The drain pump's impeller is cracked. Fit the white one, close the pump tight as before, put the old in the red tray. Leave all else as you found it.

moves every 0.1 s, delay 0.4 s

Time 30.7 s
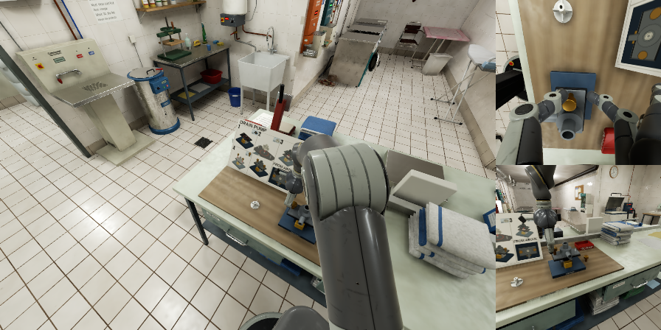C546 R551682372500600499553501585035t500468677i530625657m500526678r470625657e534555294

R485500470t500511497
R476499481t500507499
R480499504t500501500
R480501514t500497501
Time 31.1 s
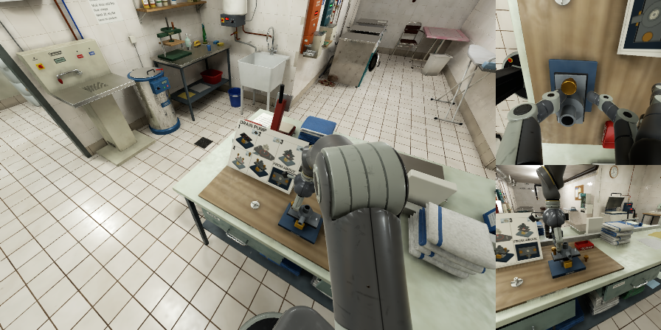C546 R559682366500600500553500585034t500468676i530625657m500526678r470625657e537553292

R474501514m500495499
R490500521m500492499
R514500530m500490498
R525501517t500499500m500497499
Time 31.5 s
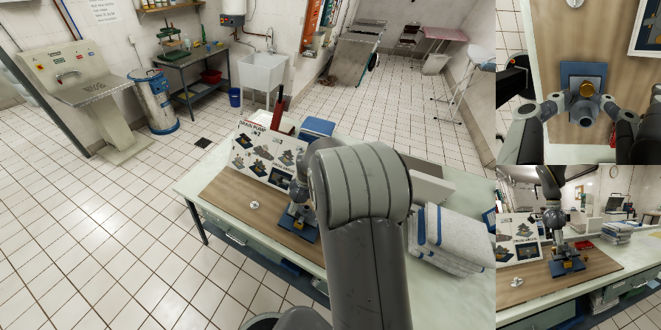C546 R552682362500600500554500584032t500476675i530625657m500531679r470625657e533549288

R521501496m500501500
R526500487
R530500488t500507499
R512500480t500510498
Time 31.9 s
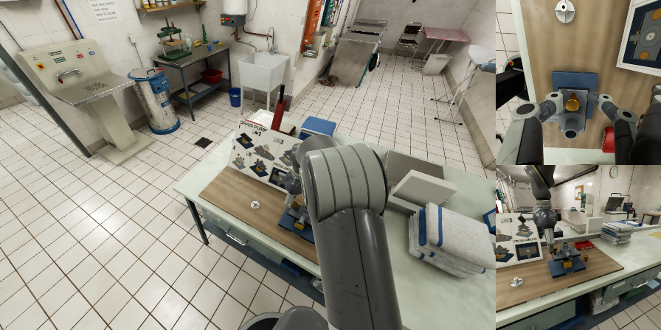C546 R551683371500600499553501585032t500470676i530625657m500525678r470625657e533554293

R486500470t500510498
R476499481t500506499
R480499503t500501500
R480501514t500498500
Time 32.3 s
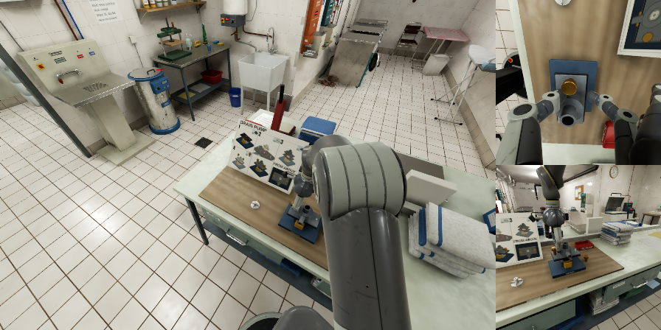C546 R558683364499600500553501585032t500470676i530625657m500526678r470625657e537551290

R474501514m500495499
R489500520m500491499e494513512
R513499528m500490498e503518518
R524500516m500496499
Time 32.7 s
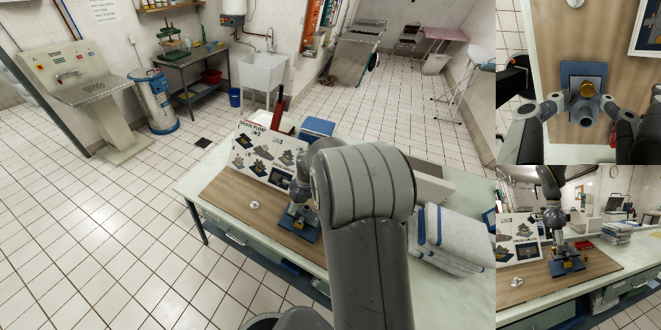C546 R550682362500600500553500585035t500474675i530625657m500533679r470625657e533550288

R521501495m500500499
R524500487t500503500m500502500
R528501489t500506500
R511501483t500508499
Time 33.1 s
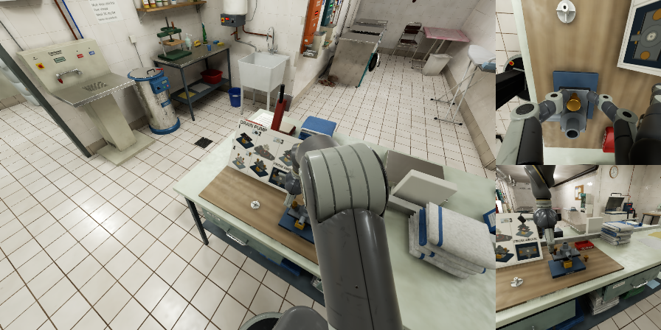C546 R551682371500600499553501585031t500470676i530625657m500525678r470625657e533554292

R487500474t500507499
R478499484t500504499
R481498505t500500499
R480501514t500499500m500498500
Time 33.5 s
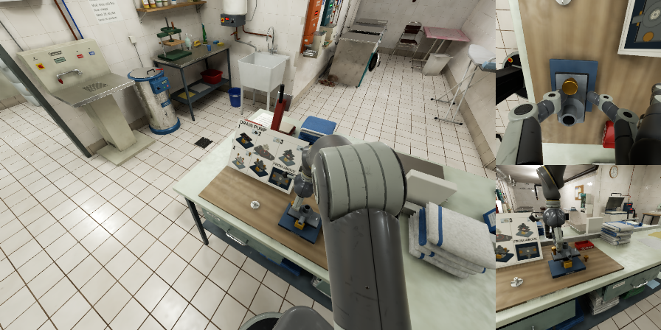C546 R559682366500600500553500585033t500469677i530625657m500526678r470625657e536552292

R476501512t500498500
R491500518m500493499
R512499527m500492499
R523501515m500497499
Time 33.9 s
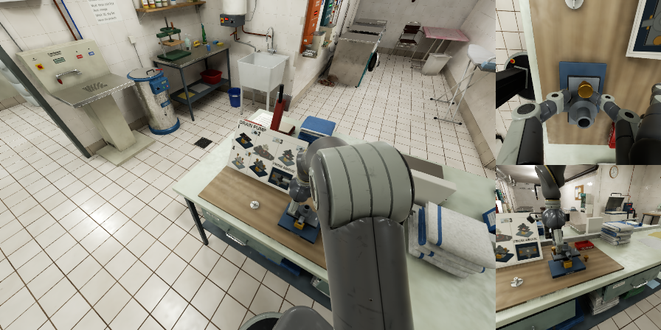C546 R550682363500600500553500585035t500473675i530625657m500531679r470625657e533550288

R520501494m500501500
R525500486
R528500488t500506499
R511500483t500508499
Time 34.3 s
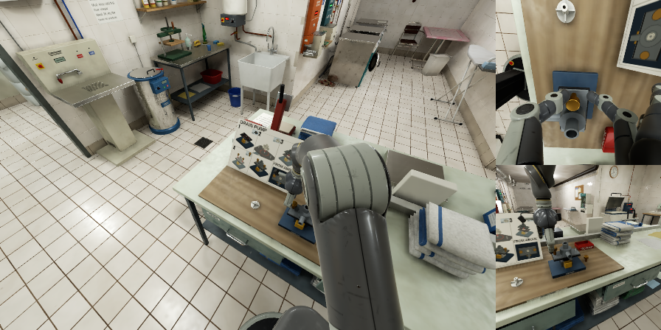C546 R551682371500600499553501585032t500470676i530625657m500525678r470625657e533554293

R487500474t500508499e491485483
R477499484t500504499
R481499505t500499500
R481501514
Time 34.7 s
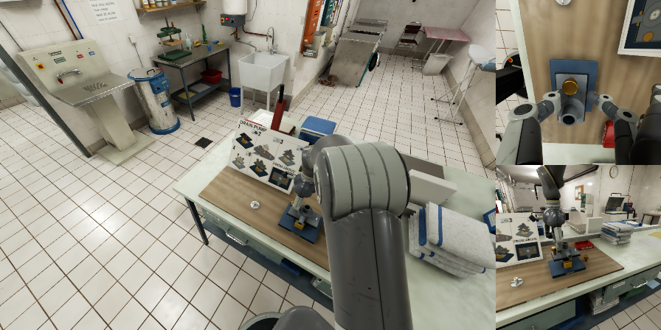C546 R559682366500600500553500585033t500469676i530625657m500526678r470625657e537552292

R477501512m500495499
R491500518m500493499
R511499527m500492498
R522501515m500498499
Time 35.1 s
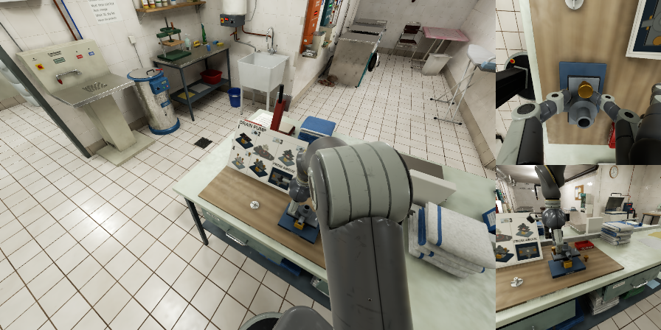C546 R552682362500600500553500585034t500474675i530625657m500531679r470625657e534549288

R520501494
R525500486m500502501
R524500489t500505499
R508500482t500506499
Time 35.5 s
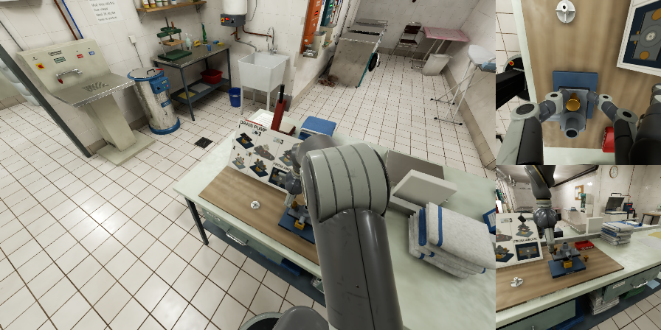C546 R551682371500600499553501585031t500470676i530625657m500525678r470625657e533554293

R486500473
R478499484t500501500
R484499506t500499500
R495501517
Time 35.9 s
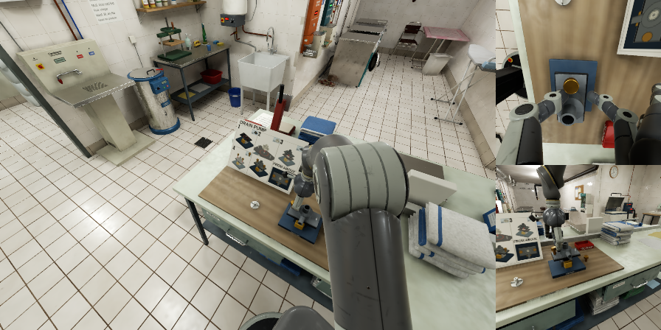C546 R559682366500600500553500585032t500471676i530625657m500526678r470625657e537552292

R501501514m500497499
R504499506
hold
hold
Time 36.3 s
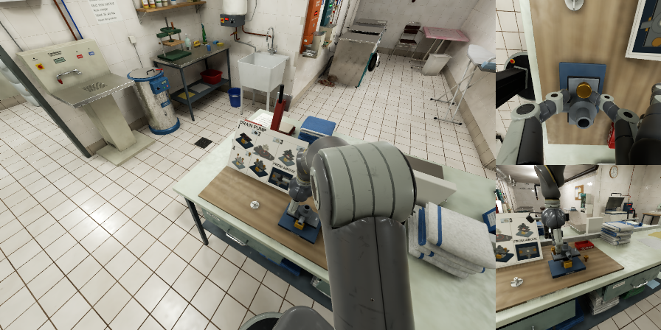C546 R552682363500600500553500585032t500472676i530625657m500528679r470625657e535549288

hold
hold
hold
R500499499
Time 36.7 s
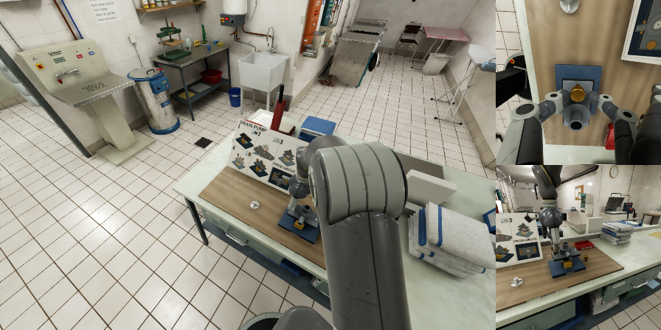C546 R553682365500600500553500585031t500472676i530625657m500526678r470625657e535551290

hold
hold
hold
Rt500505500m500495500
hold
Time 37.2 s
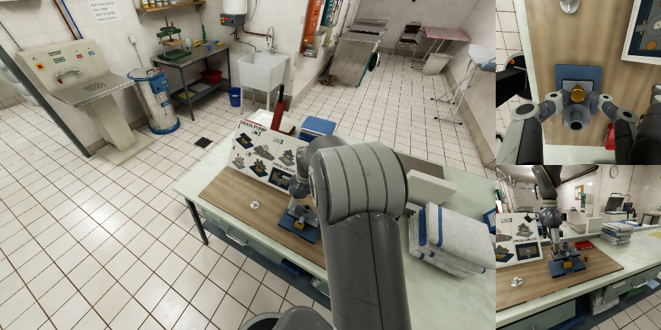C546 R553682365500600500553500585031t500472676i530625657m500526678r470625657e535551290

Rm500495500
Rt500505500m500495500
Rt500503499i500499501m500494498r500499501
Rt500509496i500494505m500485494r500496504
Rt500515493i500493506m500476489r500493506
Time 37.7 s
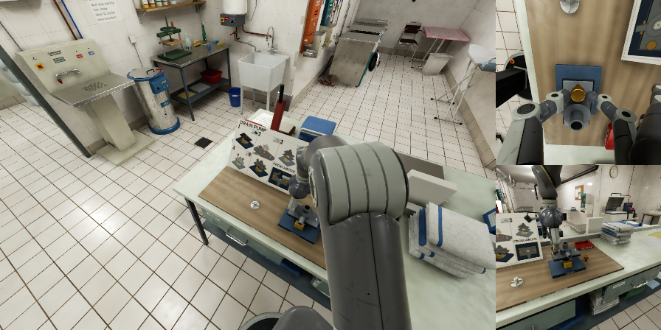C546 R553682365500600500553500585025t500474676i530625657m500523678r470625657e535551290

Rt500517493i500492506m500475489r500492507
R500499500500497500500i500492506m500475489r500492506
R500497500500491500500i500492506r500492506
R500496500500484500500i500492505r500492506e502498498
R500497499500477500500i500492505r500492505
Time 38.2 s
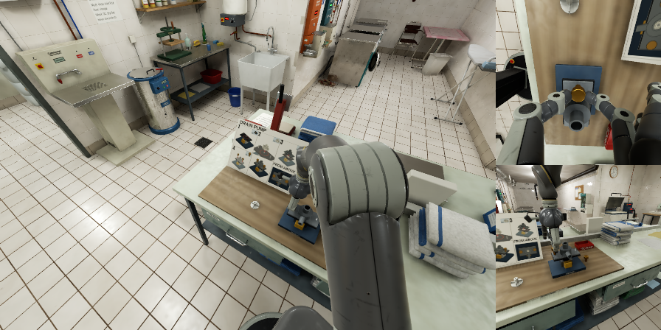C546 R553682365500600500553500585020t500477675i530619661m500520677r470620661e535551290

R499498499500472500500i500492505r500493505
R500498500500471500500i500492505r500496502
R501498499500477500500i500492505r500496502
R500499499i500493504r500500499
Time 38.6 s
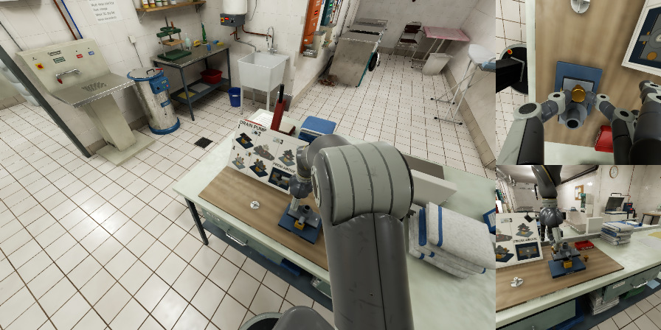C546 R553681365500600500536500593020t500477675i530609668m500520677r470611668e536550290

R499499499500498500500
hold
hold
R500490499
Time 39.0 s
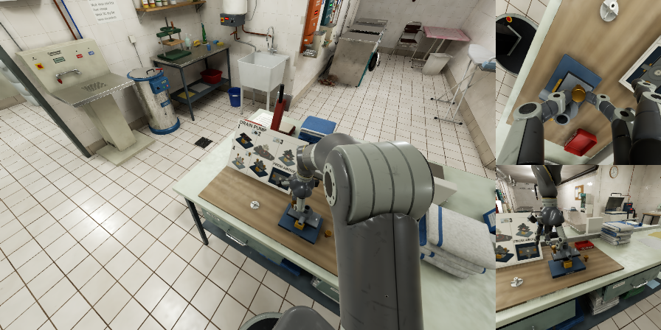C546 R553680365500600500500500600020t500477675i530600674m500520677r470601675e540549289

R498482500500503500500
R486481503500508500500
R474488507499513500500
R467497509499515500500
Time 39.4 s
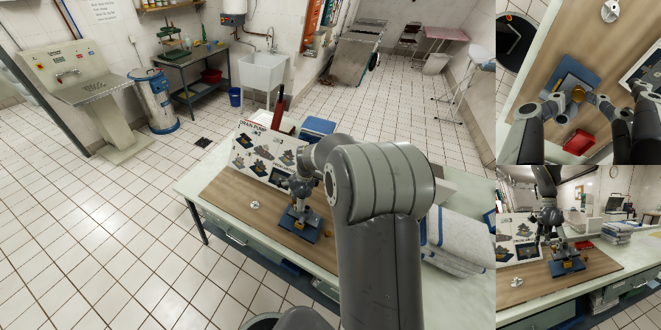C546 R553680365500600500500500600020t500477675i530597676m500520677r470601675e540549289

R466506509500516500500
R472518507500516500500
R478531506500516500500
R486544505501515500500
